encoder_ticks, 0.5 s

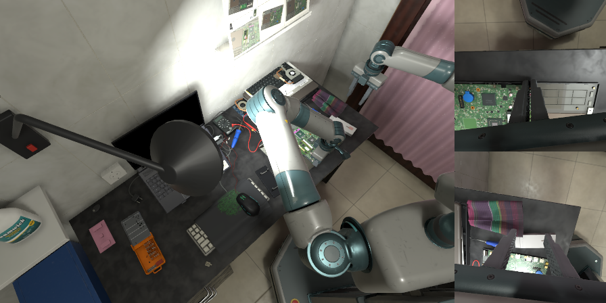R joints 91 34 -91 82 91 -89 -71, 699 -221 147, 0 1 -100, -87 -49 0, 56. L joints 104 9 -128 115 88 -53 -42, 471 16 23, 0 0 -100, -59 81 0, 4. Torso joints 642. Base. Camera 24 460 1131, 47 -4 -88, -19 -98 -5
3079,2432,1016,2978,3079,1033,1238,56,3229,2154,596,3359,3046,1448,1574,4,642,0,0,2048

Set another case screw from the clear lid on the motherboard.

3079,2431,1016,2977,3079,1032,1237,56,3227,2155,592,3358,3043,1450,1474,0,642,0,0,2048
